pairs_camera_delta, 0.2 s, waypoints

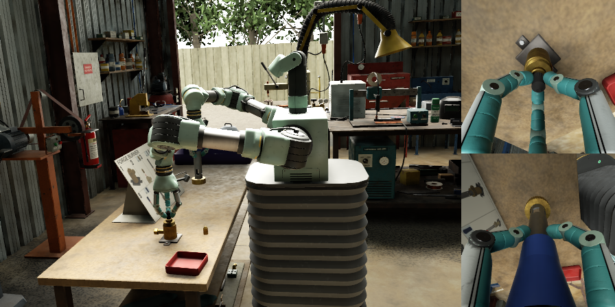R -138 1 1776, 6 97 22, 57 15 -81, 24, tips 0 -19 144, 18 10 144, -17 10 144. L -228 218 1571, 5 97 22, 92 4 -39, 15, tips 0 17 147, 14 -7 148, -12 -7 147. Base. Camera 653, -5 -97 -22

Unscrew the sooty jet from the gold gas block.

R: position x=+0 y=-2 z=-1 grip=-15 thumb thumb_x=+0 thumb_y=+30 thumb_z=-19 index index_x=-35 index_y=-21 index_z=-30 middle middle_x=+35 middle_y=-21 middle_z=-30 | L: position x=+1 y=+0 z=+0 rotation rx=-1.5 ry=-27.7 rz=-6.3 grip=-15 thumb thumb_x=+0 thumb_y=-16 thumb_z=-8 index index_x=-18 index_y=+10 index_z=-12 middle middle_x=+16 middle_y=+10 middle_z=-12 | base forward=+0 left=+0 turn_left=+0.0
